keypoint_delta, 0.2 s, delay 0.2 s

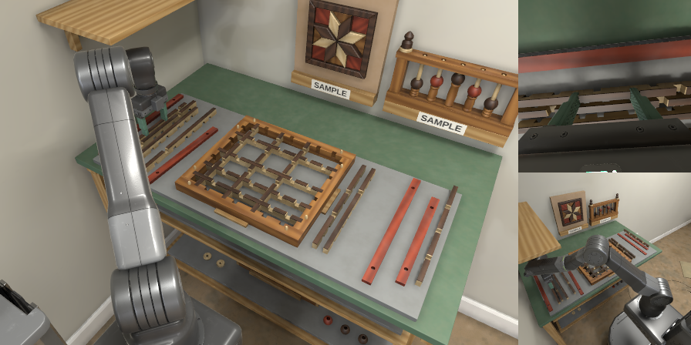R -341 801 1059, 0 100 0, 53 0 85, 78. Base. Camera 1661, -1 69 72, 100 1 0

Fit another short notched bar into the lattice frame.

R499489501506499508495500491 B500500500
